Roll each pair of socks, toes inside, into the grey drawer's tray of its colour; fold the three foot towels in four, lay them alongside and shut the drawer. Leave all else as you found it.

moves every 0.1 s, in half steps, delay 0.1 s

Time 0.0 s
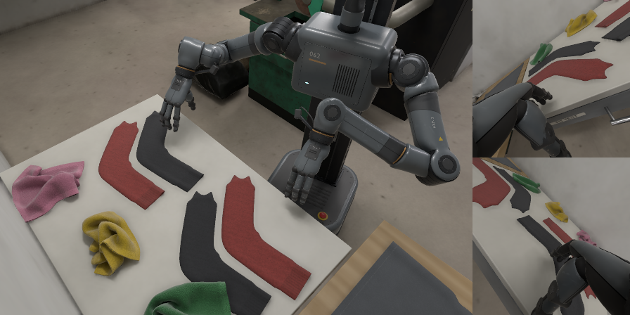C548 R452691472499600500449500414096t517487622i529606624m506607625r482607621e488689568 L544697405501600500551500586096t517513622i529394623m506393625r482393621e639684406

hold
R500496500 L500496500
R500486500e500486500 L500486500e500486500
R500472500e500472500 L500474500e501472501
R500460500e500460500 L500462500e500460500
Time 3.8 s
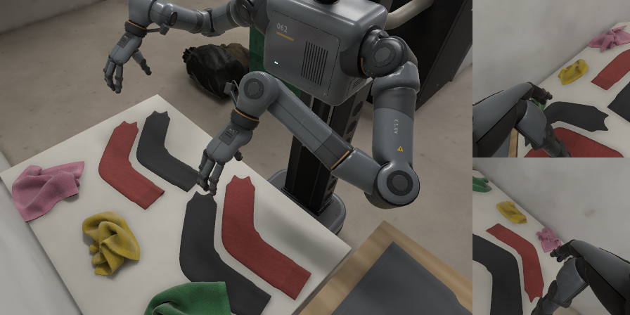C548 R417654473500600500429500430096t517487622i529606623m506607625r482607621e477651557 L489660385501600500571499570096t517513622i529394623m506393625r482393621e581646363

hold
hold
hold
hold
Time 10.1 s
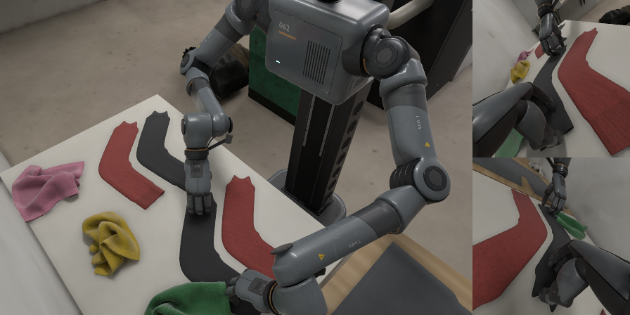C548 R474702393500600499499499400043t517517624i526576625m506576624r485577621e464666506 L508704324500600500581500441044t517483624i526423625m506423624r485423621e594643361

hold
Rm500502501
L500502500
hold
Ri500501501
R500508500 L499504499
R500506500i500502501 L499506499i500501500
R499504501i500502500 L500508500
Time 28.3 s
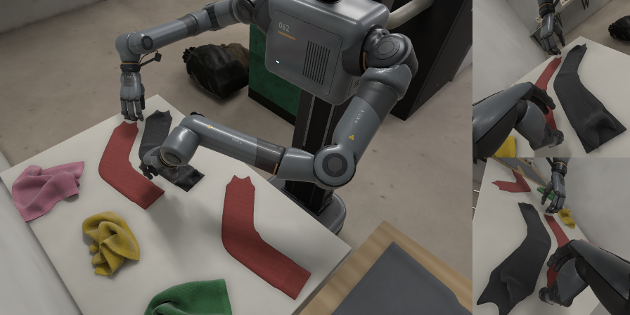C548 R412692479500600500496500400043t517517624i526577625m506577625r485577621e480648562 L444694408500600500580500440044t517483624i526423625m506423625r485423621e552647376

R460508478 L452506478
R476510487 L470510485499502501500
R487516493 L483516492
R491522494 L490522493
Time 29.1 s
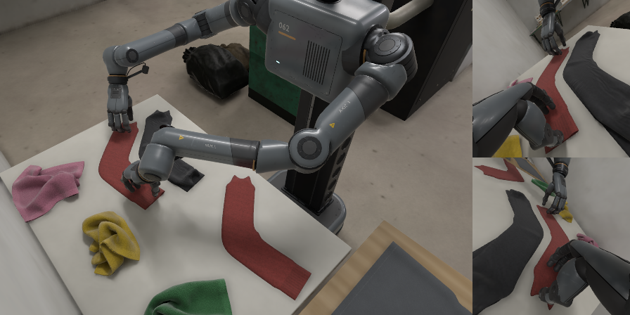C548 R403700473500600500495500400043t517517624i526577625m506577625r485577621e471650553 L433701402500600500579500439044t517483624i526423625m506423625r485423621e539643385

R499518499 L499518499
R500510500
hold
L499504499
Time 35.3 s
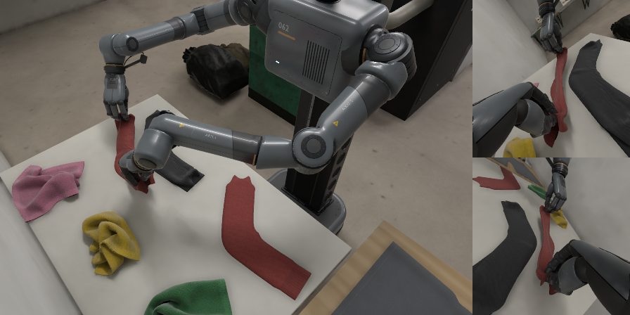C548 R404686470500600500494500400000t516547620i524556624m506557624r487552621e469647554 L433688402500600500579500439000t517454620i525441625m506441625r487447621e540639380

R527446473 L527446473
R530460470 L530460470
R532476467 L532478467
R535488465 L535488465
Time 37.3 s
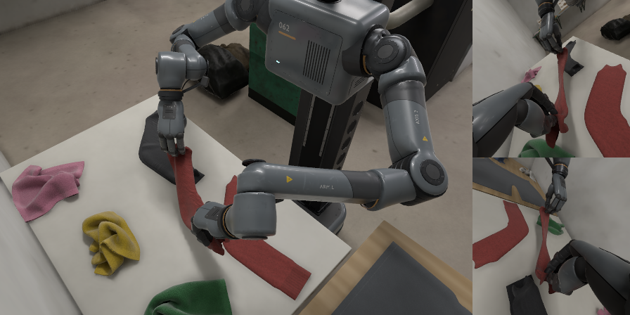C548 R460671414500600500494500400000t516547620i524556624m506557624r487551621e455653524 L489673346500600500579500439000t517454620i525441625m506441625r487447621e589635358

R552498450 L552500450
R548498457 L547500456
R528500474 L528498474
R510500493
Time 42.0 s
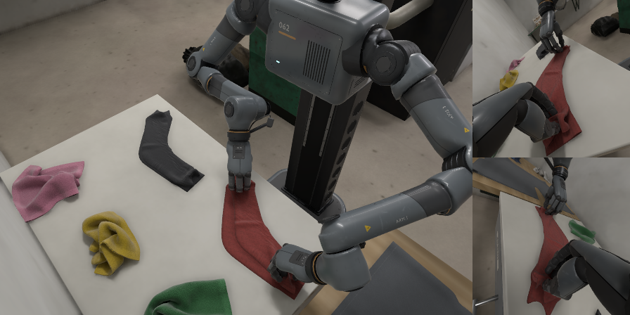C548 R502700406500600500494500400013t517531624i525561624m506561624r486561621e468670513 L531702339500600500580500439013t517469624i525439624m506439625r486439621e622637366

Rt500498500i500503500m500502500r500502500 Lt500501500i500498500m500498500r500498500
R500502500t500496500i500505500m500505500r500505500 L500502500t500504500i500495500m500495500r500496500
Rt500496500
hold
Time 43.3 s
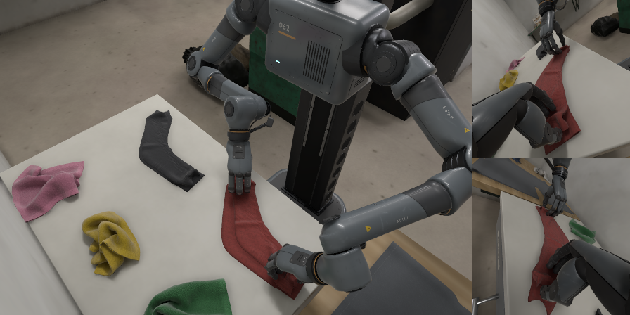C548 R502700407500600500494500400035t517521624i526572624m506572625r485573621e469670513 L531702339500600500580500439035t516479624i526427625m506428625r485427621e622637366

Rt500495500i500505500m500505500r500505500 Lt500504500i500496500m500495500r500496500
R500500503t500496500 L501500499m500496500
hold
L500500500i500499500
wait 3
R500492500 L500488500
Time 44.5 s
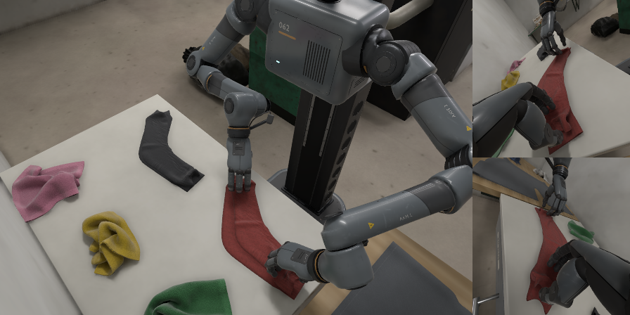C548 R502697408500600500494500400043t517517624i526577624m506577625r485577621e468669513 L531698338500600500580500439043t516483624i526424625m506423625r485423621e623635366

R500482508 L501464501
R499490510497500500500 L506468506500498500500
R499496516494500500500 L510472510500496500500e518472501
R500498520490500501500 L517474517500494500500
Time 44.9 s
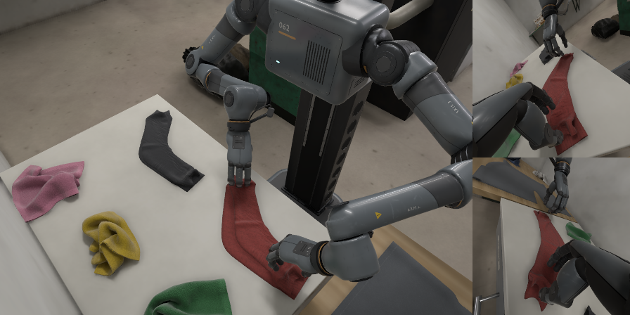C548 R502693409500600499494499400043t517517624i526577624m506577625r485577621e467669514 L532690339500600500580500440043t516483624i526424625m506423625r485423621e625631366

R499500524487500501500 L524474524500492500500
R500500525486500500500 L530476530500488500500
R500500523489500500500 L534476534500486500500
R499500518490500501500 L537478537500486500500
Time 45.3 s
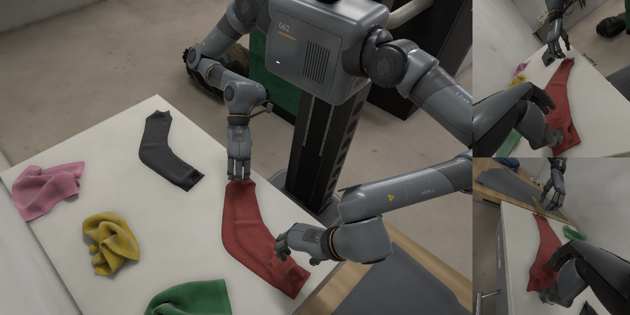C548 R502693414500600490494490401043t517517624i526577624m506577625r485577621e469668524 L537685343500600500584500445043t516483624i526424625m506423625r485423621e632623368

R499500513492500500500 L537482537500486500500
R500500506 L531486531501488499500
L527488527501490499500
R500500500 L523492525503492500500e518462524
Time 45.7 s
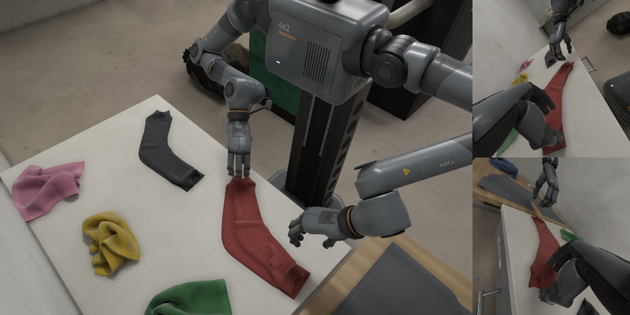C548 R502692416499599485494484401044t517517624i526577624m506577625r485577621e470667530 L544680351500600499589500454043t516483624i526424625m506423625r485423621e640606374

L523494525503494500500e531508528
L521494515500494500500
L513496507
L503498503500498500500
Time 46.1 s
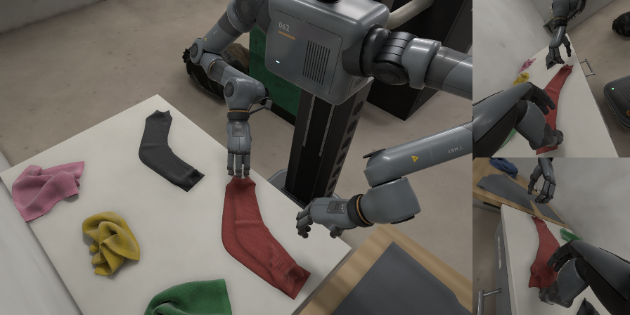C548 R502692416499599485494485401044t517517624i526577624m506577625r485577621e470667530 L549679355500600500591500459043t516483624i526424625m506423625r485423621e646604380

hold
hold
R500508497503500500500
R501516493
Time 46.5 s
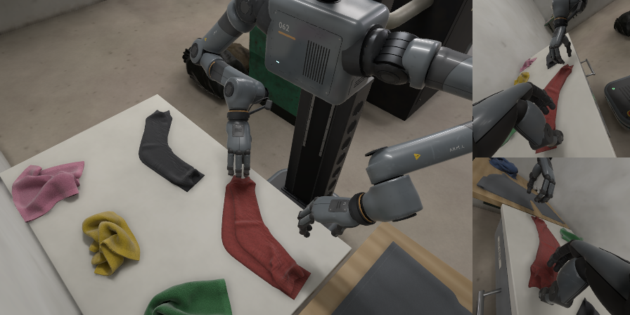C548 R502692416499599485494485401044t517517624i526577624m506577625r485577621e470667530 L549679356500600500592500460043t516483624i526424625m506423625r485423621e647605381

R503522489504498501500
R503526489506496500500e493502482
R501528487506498500500e493502482
R501528487506498500500 L500500500
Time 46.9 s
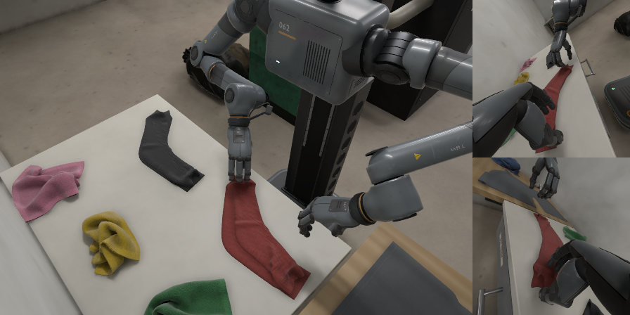C548 R502697414499599488496488401044t517517624i526577624m506577625r485577621e470668527 L549679356500600500592500460043t516483624i526424625m506423625r485423621e647605381

R503524489506498500500
R501518493
R500510497
hold
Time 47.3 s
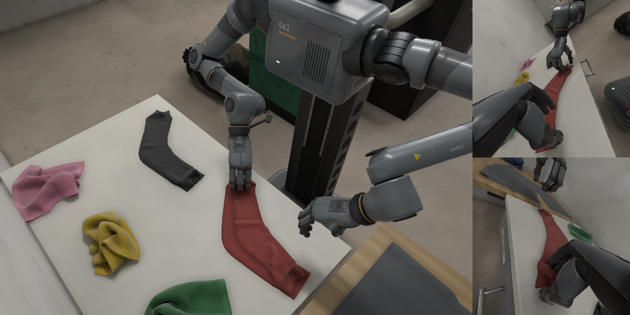C548 R502702412499600492497492400043t517517624i526577624m506577625r485577621e470669523 L549679356500600500592500460043t516483624i526424625m506423625r485423621e647605381

hold
R501500499t500503500i500499500m500499500r500495500
R501500496t501510499i500495500m500497500r501494500
R500500494t502523495i499489498m500494498
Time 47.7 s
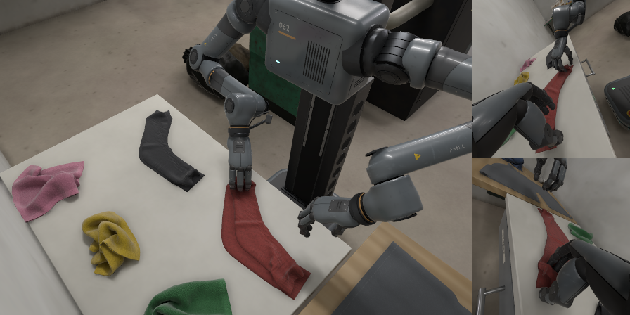C548 R502703412499600492497492400042t517518624i526577624m506577625r485575621e470669523 L549679356500600500592500460043t516483624i526424625m506423625r485423621e647605381

R500500494t502526493i499486497m500492498r500497500
R499500496499500499500t503530489i499482495m500489497r500496500
R500500497t499489504i500504502m500501502r500498500
R500500497499500501500t498482506i500505503m500499502r500497500
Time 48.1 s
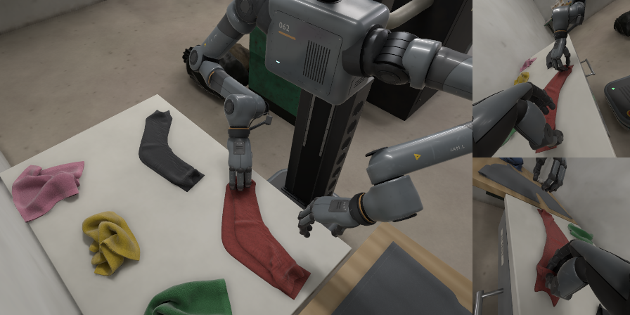C548 R502703411500600491497491400001t519546616i525561621m506567622r485570621e470669522 L549679356500600500592500460043t516483624i526424625m506423625r485423621e647605381

R500498494t499495503i500499501m500499501r500495500
R500500494497500500500t502522492i499486496m500492498r501494500
R499500496t504536484i498480493m500489496
R499500496t504529485i499483493m500490496r500496500
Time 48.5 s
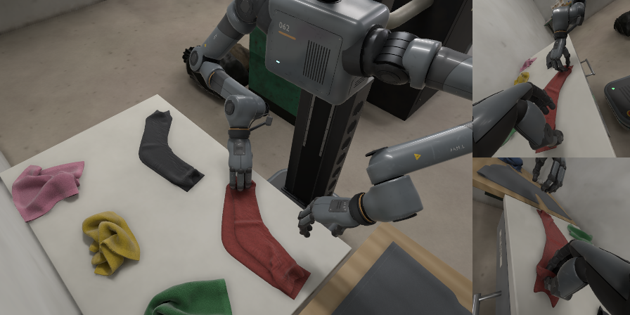C548 R503703410500599490497490401002t518544619i525559622m506564623r486564621e470669522 L549679356500600500592500460043t516483624i526424625m506423625r485423621e647605381

Rt504523488i499484494r500497500
R501500496t504522488i499483494m500493498r500497500
R501500496t504523487i499482493r500497500
R500500494497500500500t505523487i498481493m500491498r500497500
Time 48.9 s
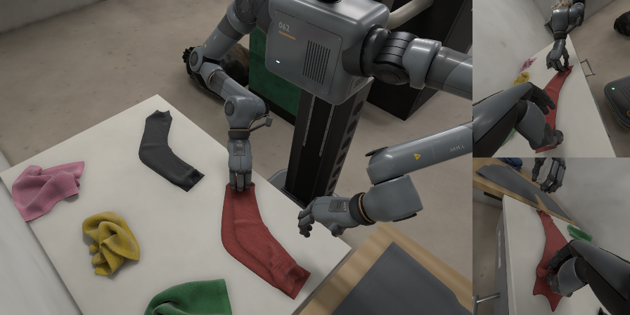C548 R502702409500599490497490401000t517547619i525560623m506561623r486561621e470670521 L549679356500600500592500460043t516483624i526424625m506423625r485423621e647605381

Rt505524486i498481492m500491497
R500500497i498480492m500490497r500498500 L500500500
R500500494t505525485r500498500
Rm500490496
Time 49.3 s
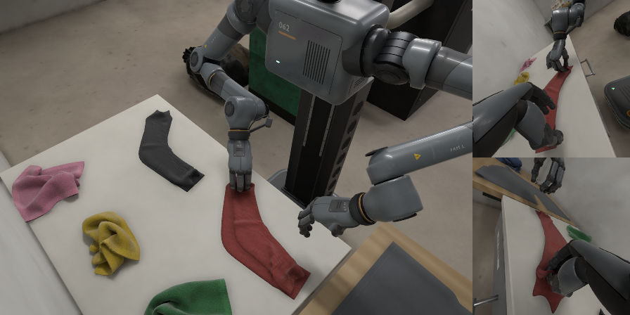C548 R502702408499599489497489401000t516547619i525559624m506561623r486558621e470670521 L549679356500600500592500460043t516483624i526424625m506423625r485423621e647605381

Rt506526485i498480491m500490496r500498500
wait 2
Rt506526485
Rm500489496
Ri498479491
hold
R500498500t506527485r500499500
R500492497508500500500m500489495
R499486493520500500500i498479490
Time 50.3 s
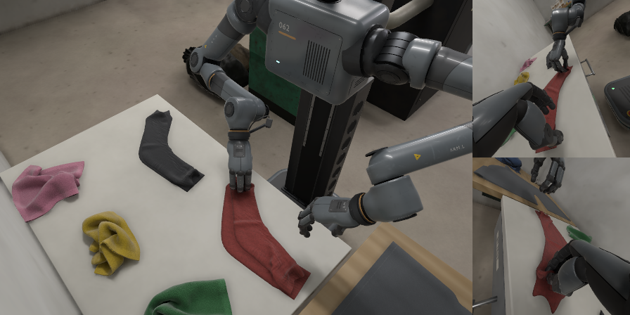C548 R502702407500599489497489401000t516547620i525559624m506560624r487556621e470670520 L549679356500600500592500460043t516483624i526424625m506423625r485423621e646605381

R497482489528500500500t506528484i498478490m500488495r500499500
R499482487533500498500
R499484484534500500500
R500488483533500498500r500499500
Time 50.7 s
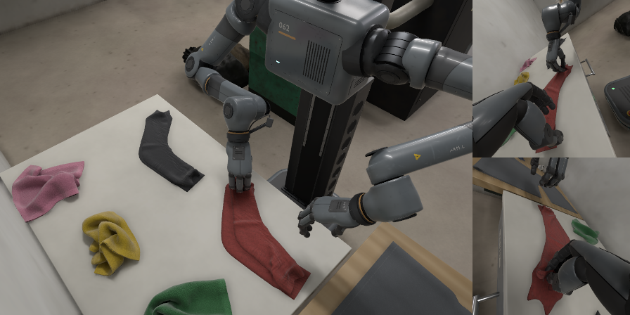C548 R502699406500600507497507400000t516547620i525559624m506561624r487554621e467669508 L549679356500600500592500460043t516483624i526424625m506423625r485423621e646605381

R499490479531500500500
R499492476531500500500
R499496476531500500500
R499498476531500500500
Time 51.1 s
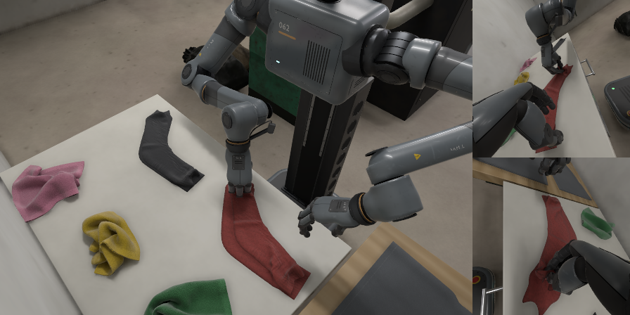C548 R502697403501595531497531405000t516547620i525559624m506561625r487554621e466666491 L549679356500600500592500460043t516483624i526424625m506423625r485423621e647605381

R499502476530500498500
R499506476530500498500
R497512477530500501500
R499514479528500500500
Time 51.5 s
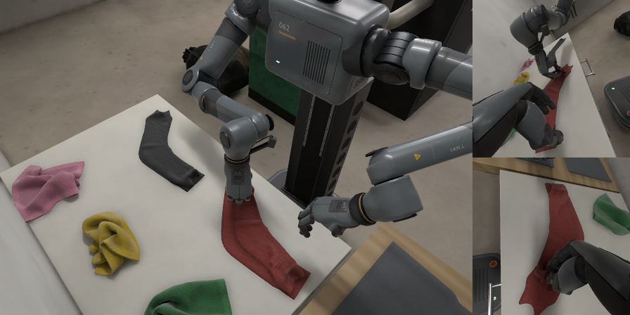C548 R502697398502585553497553415000t516548620i525559624m506561625r487554621e469662476 L549679356500600500592500460043t516483624i526424625m506423625r485423621e647605381

R500514480524500499500e511474452
R500512486517500500500e504474462
R499506493508500500500
R499502499503500500500
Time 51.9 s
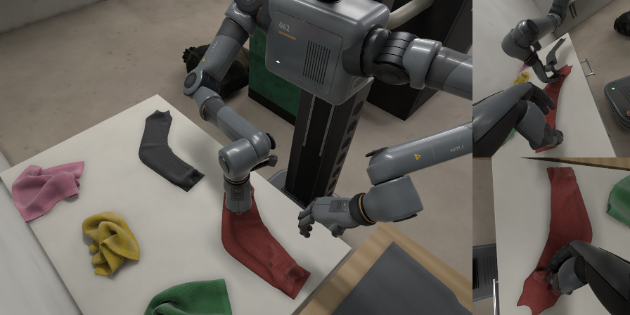C548 R502699395502574567498567426000t516548620i525559624m506561625r487554621e471657465 L550679356500600500592500460043t516483624i526424625m506423625r485423621e647605381

hold
hold
R500500500e493494501
R499498501t505519490i499483493m500490496r500502500e489490500
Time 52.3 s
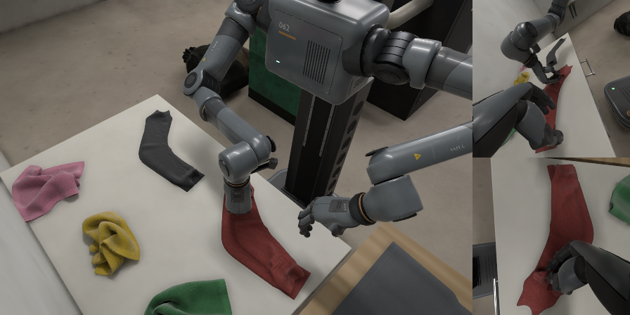C548 R502699394502573568498568427000t516548620i525559624m506560625r487554621e472657464 L550679356500600500592500460043t516483624i526424625m506423625r485423621e646605381

R499496501t502500500i500494498m500496499r500505500e487488499
R500496503t501487503i500501500m500499500r499507500e487488499
Rt501481504i501506501m500504500r499509500
R500496503t501484503i500503500m500501499r500503500
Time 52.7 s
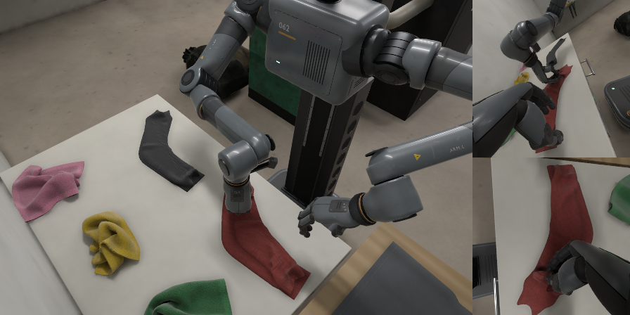C548 R502699395502573568498568427000t516544621i525559624m506560625r486558621e469654464 L549679356500600500592500460043t516483624i526424625m506423625r485423621e647605381

R500496503t501488501i501507500m500506500r499506500e494494500
Rt500494500m500505500r500505500e490488499
Rt500497500
hold
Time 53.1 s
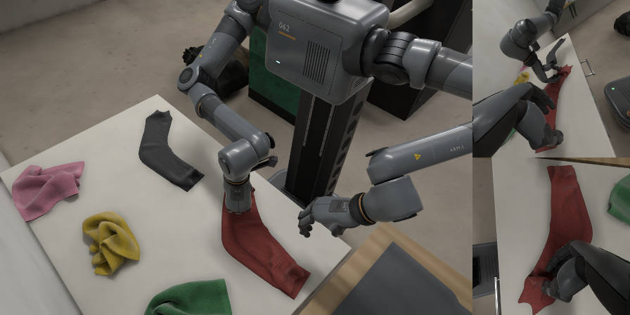C548 R502698395502573568497568427021t517527624i525565624m506565624r486565621e468653464 L550679356500600500592501460043t516483624i526424625m506423625r485423621e647605381

R500498500
hold
hold
R500494494i500501500m500501500r500501500
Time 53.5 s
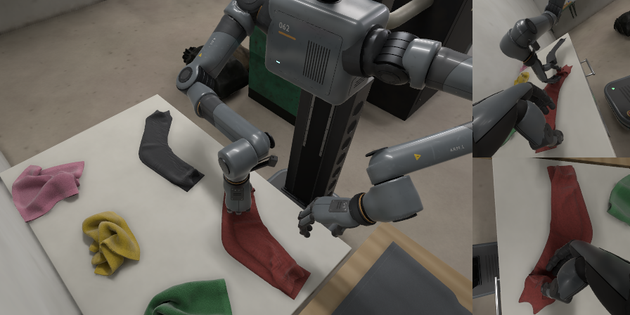C548 R502698395502573568498568427024t517526624i525567624m506567624r486567621e467652464 L550679356500600500592500460043t516483624i526424625m506423625r485423621e647605381

R500488489497500500500t500499500i500502500m500502500r500502500
R500482486494500500500
R500478489492500500500t500498500i500502500m500502500r500502500
R500478494489500500500
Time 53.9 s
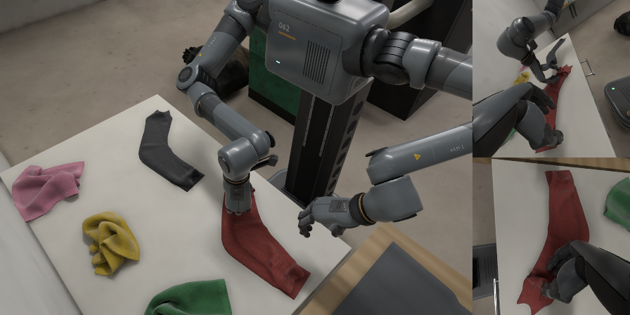C548 R502696393502574567498567426026t517526624i525568624m506568624r485569621e467651463 L549679356500600500592500460043t516483624i526424625m506423625r485423621e647605381

R500480506484500501500t500498500i500502500m500502500r500501500
R500480517477500500500m500501500r500501500
R500478523469500500500m500501500r500501500
R500480528466500500500t500499500
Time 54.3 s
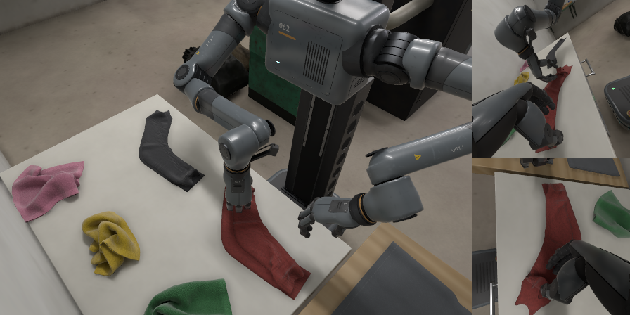C548 R502691393502582557497557418030t517524624i526570624m506570624r485570621e464652468 L550679355500600500592501460043t516483624i526424625m506423625r485423621e647605381

R502484533465500502500t500499500i500501500m500501500r500501500
R503490534466500500500
R503496537467500499500t500499500m500501500r500501500
R503504542469500500500
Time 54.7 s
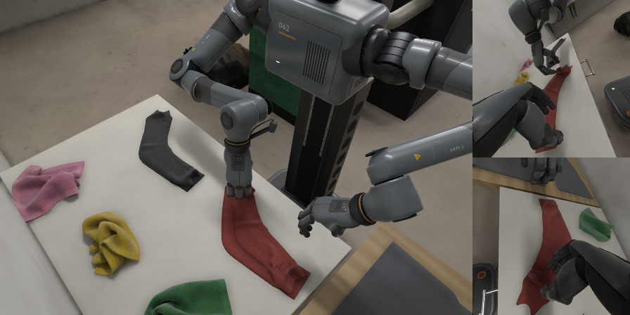C548 R502688399501594533497533406032t517523624i526571624m506571625r485571621e459657483 L549679356500600500592501460043t516483624i526424625m506423625r485423621e647605381

R503512548467500502500t500499500r500501500
R502520552469500500500
R503522551472500500500
R503520542476500501500
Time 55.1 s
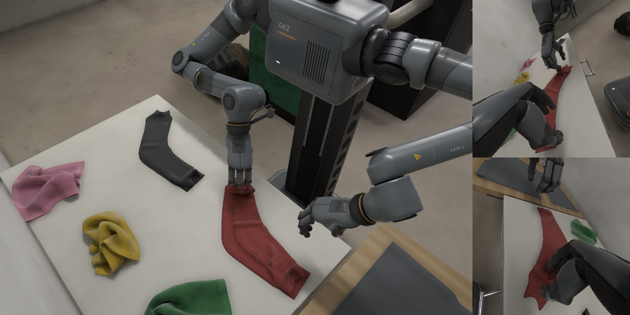C548 R502691408500600509497509400033t517522624i526571624m506572625r485572621e458661504 L549679356499600500592501460043t516483624i526424625m506423625r485423621e647605381

R502518533480500500500
R500512520
hold
hold
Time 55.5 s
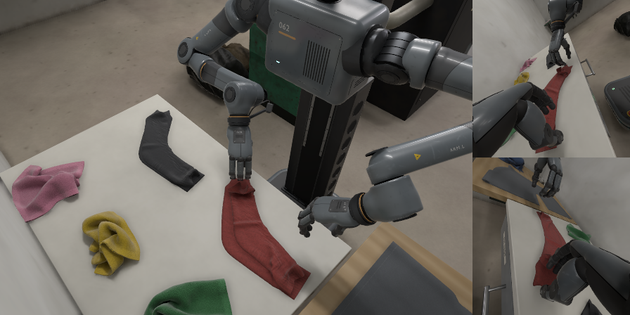C548 R503694415500600495497495400033t517522624i526571624m506572625r485572621e460661520 L549679356499600500592501460043t516483624i526424625m506423625r485423621e646605381

hold
R500506497t500501500i500501500r500499500
R500514494503500500500t500504500i500498500m500497500r500497500
R500520492t500505499m500499500r500496500
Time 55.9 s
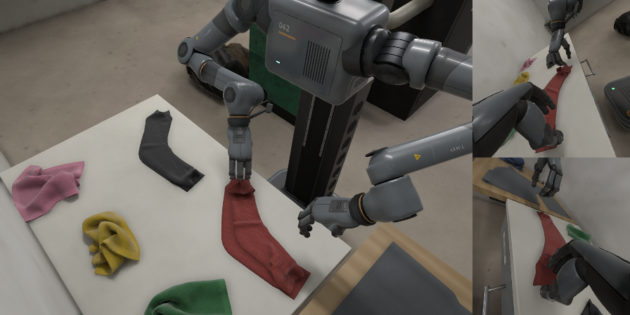C548 R503695415500600495497495400033t517522624i526571624m506572625r485572621e461661520 L549679356500600500592500460043t516483624i526424625m506423625r485423621e647605381

R501524487503500500500t501515497i499492499m500496499r500495500
R500526486504500501500t500503500i500497500m500496500
R500524489506500500500t500502500i500496500m500495500r500495500
R500520492i500498501
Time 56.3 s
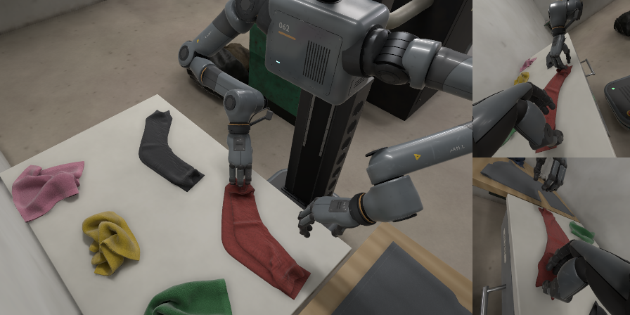C548 R503700412499600498497498400018t517532622i525566624m506568624r486567621e461663517 L549679356500600500592500460043t516483624i526424625m506423625r485423621e647605381

R499516493t500504499i500497499m500499499r500496500
R500508494500500500500t502517495i499491497m500496498r500497500
Rt500501500i500499500m500499500r500499500
Rt501507498i500495499m500497500r500497500
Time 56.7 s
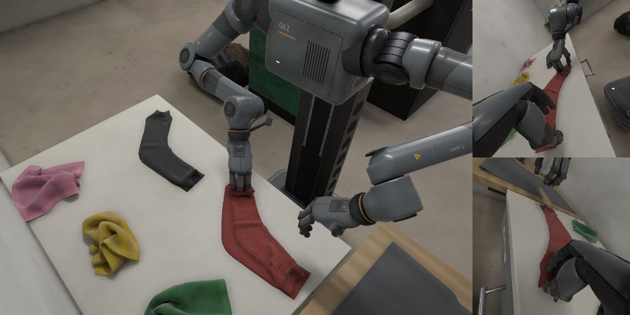C548 R502703411500600500497500400012t517535622i525562623m506564623r486563621e462664515 L550679356500600500592500460043t516483624i526424625m506423625r485423621e647605381

Rt501512495i499491497m500495499r500496500
Ri499490497
Rt501508497i500494498r500497500
Rt500498502i500499501m500499501r500498500
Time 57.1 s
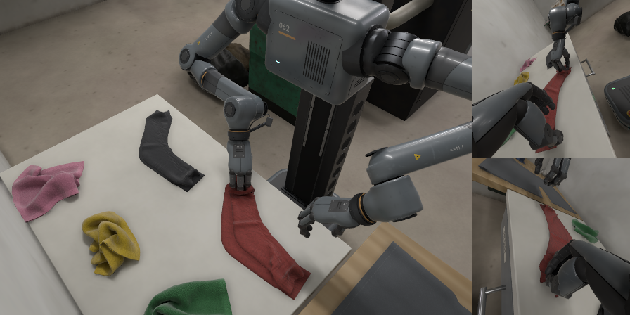C548 R502703410500600500497500400000t518546618i524555622m506559622r486559621e462664515 L549679356500600500592500460043t516483624i526424625m506423625r485423621e647605381

Rt500495503i500500501m500501502r500498500
Rt500494503i500501501r500498500
Rt500495502m500500501r500497500
Rt500496502i500501501
Rt500496501i500501501m500501501
Rt500497501r500499500
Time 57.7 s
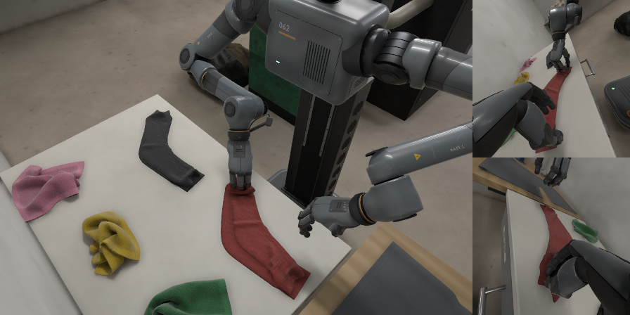C548 R502703410500600500497500400003t517538622i524556624m506558624r487554621e462664515 L550679356500600500592500460043t516483624i526424625m506423625r485423621e647605381

Rm500500501r500499500
hold
Rt500498501r500499500
R499506501m500501500
hold
Rt500499500r500499500
R500508500
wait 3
Rt500498501i500503501m500502501r500503500
Rt500497501i500505501m500503501r499507500
Rt500496501i501506501m500504501r499509500
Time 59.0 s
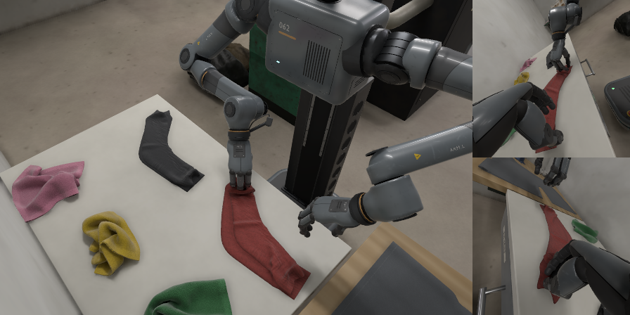C548 R502703410500600500497500400005t517536623i524556624m506558624r487553621e462664515 L550679356500600500592500460043t516483624i526424625m506423625r485423621e647605381

Rt500495501m500504501
Rt499494501i501506501m500504501
Rt499496501i500504501m500502501r500500499
R500506500t499496501r500499500
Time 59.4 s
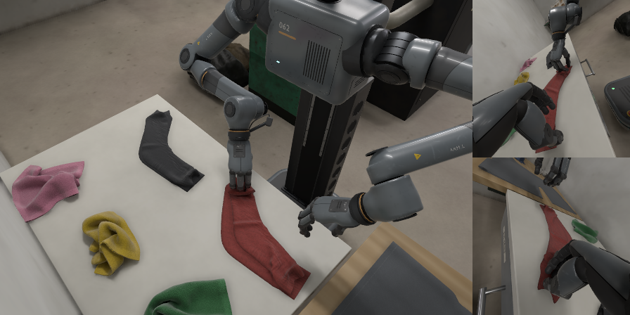C548 R503703410500600500497500400008t517535623i525560624m506560624r486561621e462664515 L550679356500600500592500460043t516483624i526424625m506423625r485423621e647605381

R499506499t500499501i500500501m500499501r500498500
Rt501507498i500498499m500499500r500495500
Rt502519493i499491497m500496498
Rt503526489i499487495m500493497r500496500
R500506500t502517493i499491497m500495499
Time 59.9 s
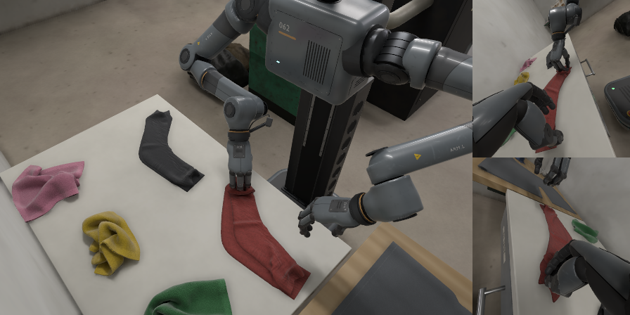C548 R502703410500600500497500400000t518545620i524555623m506557623r487556621e462664515 L550679356500600500592500460043t516483624i526424625m506423625r485423621e647605381

hold
Rt504517491i499488495m500496498r500499500
Rt504518491r500498500
R500504497t505525486i499483493m500493497
Rt505525485i499483492
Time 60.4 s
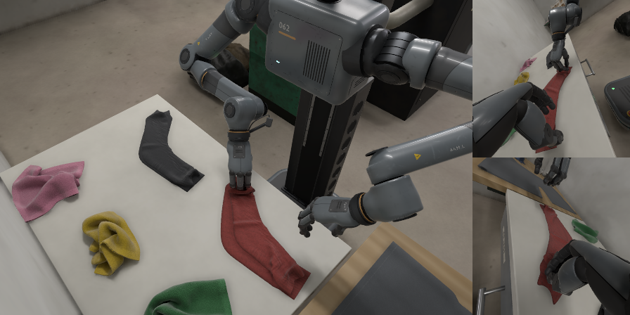C548 R502703410500600500497500400000t516548619i524555623m506554622r487554621e462664515 L550679356500600500592500460043t516483624i526424625m506423625r485423621e647605381

Rt506525485i499482492m500493497
Rt506525485i498482491m500492496r500499500
R500506500t501492505i500501502m500500502r500497500
Rt501494505i500500502m500499502r500495500
Ri500499502m500498502
Rt501501501i500496500m500496500r500496500
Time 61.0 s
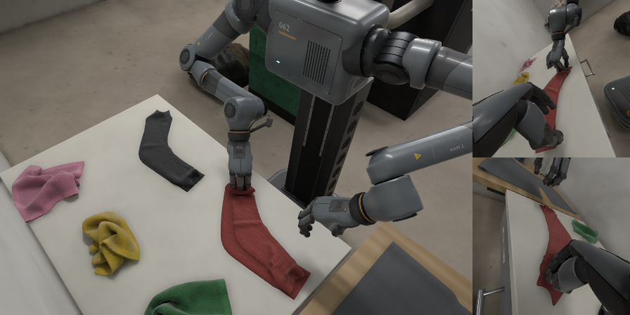C548 R503703410500600499497499400000t516545622i524555624m506554624r487551621e462664515 L550678356500600500592500460043t516483624i526424625m506423625r485423621e647605381

Rt501502500i500495499m500495500r500498500
Ri499494499m500495500
Rt502513495i499492497m500496498
Rt504529486i499483492m500492495
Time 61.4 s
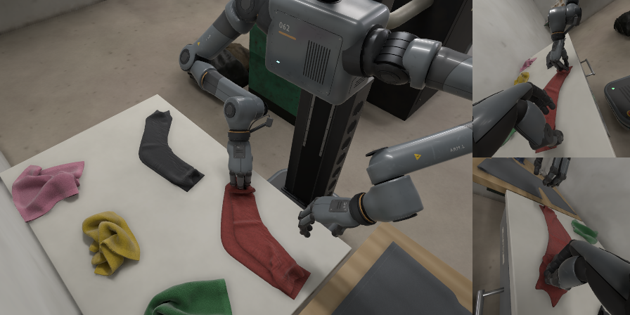C548 R503703409500600499497499400000t516543624i524553625m506551625r487547621e462664514 L550679356499600500592501460043t516483624i526424625m506423625r485423621e647605381

Rt506537481i498479490m500490494
R499500501497500500500t505527487i499483492m500493496r500502500
R499488501492500500500t503510495i499492496m500497498r500503500
R500480497489500500500t501490500i500504499m500506499r499511501e496494513
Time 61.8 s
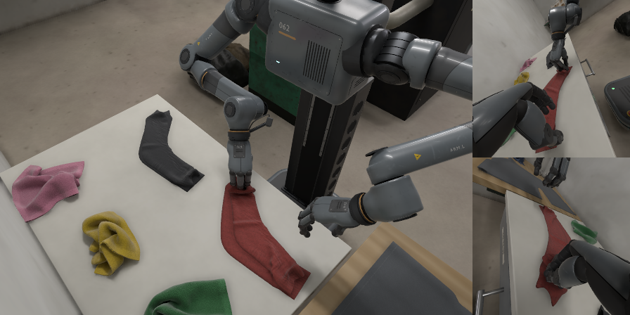C548 R502702409500600498497498400000t515548623i524553625m506552625r487548621e462664515 L550679356500600500592500460043t516483624i526424625m506423625r485423621e647605381

R500476494487500501500t501494501i500499500m500500499r500504500
R500482494489500500500t501490501i500504500m500505500r499507500
R500492497489500500500t501494501i500502500r500502500
R500498497489500500500t500491500i501508499m500509500r499508500
